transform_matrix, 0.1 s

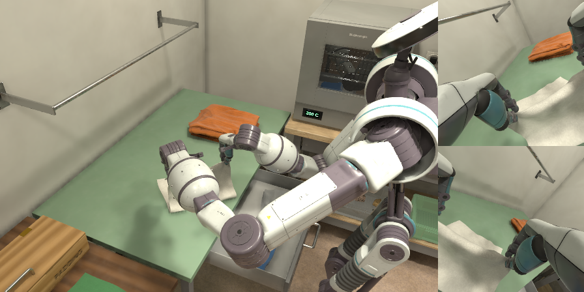R 608 -2 979, 12 -11 -99, 72 -68 16, 0, tips 22 47 154, 30 66 156, 6 63 154. L 772 169 974, 10 -11 -99, -71 68 -15, 0, tips 23 -45 153, 35 -63 155, 7 -60 153. Base. Camera 107 1175 1938, 34 -75 -57, -91 -42 1
right matrix: 0.686 0.717 0.119 0.608 0.727 -0.677 -0.112 -0.002 0.000 0.164 -0.987 0.979; gripper: 0.000; thumb: 0.022 0.047 0.154; index: 0.030 0.066 0.156; middle: 0.006 0.063 0.154
left matrix: -0.692 -0.714 0.103 0.772 -0.721 0.683 -0.115 0.169 0.011 -0.154 -0.988 0.974; gripper: 0.000; thumb: 0.023 -0.045 0.153; index: 0.035 -0.063 0.155; middle: 0.007 -0.060 0.153
base: 0.000 0.000 0.000

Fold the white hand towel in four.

right matrix: 0.689 0.716 0.112 0.624 0.725 -0.683 -0.093 -0.016 0.010 0.146 -0.989 0.962; thumb: 0.025 0.078 0.140; index: 0.029 0.045 0.146; middle: 0.007 0.054 0.149
left matrix: -0.693 -0.713 0.103 0.789 -0.721 0.686 -0.102 0.154 0.002 -0.145 -0.989 0.958; thumb: 0.025 -0.073 0.141; index: 0.028 -0.043 0.146; middle: 0.007 -0.054 0.150
